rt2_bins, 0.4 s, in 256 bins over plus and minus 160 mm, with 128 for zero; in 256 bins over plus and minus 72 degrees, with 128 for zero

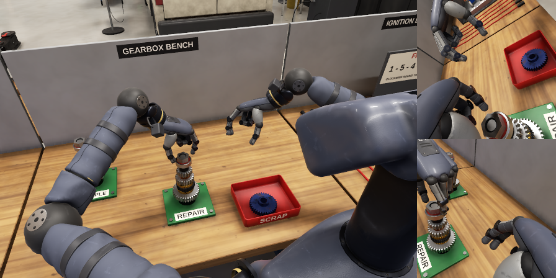R 545 -76 1059, -24 40 -88, 87 50 0, 63, tips 15 8 124, 24 86 125, 6 86 125, -10 40 66, -21 39 60. L 554 106 1039, 0 0 -100, -14 99 0, 30, tips 20 -16 124, 15 -80 125, 7 -44 67, -10 -42 59, -21 -39 54. Camera -64 255 1572, 75 -28 -61, -36 -93 -2

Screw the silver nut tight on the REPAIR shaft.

0 128 128 128 128 128 128 87 128 128 128 128 128 128 128 128 128 128 128 128 128 128 128 169 134 167 128 128 128 173 127 128 128 128 128 128 128 128 132 128 128 130 129 128 130
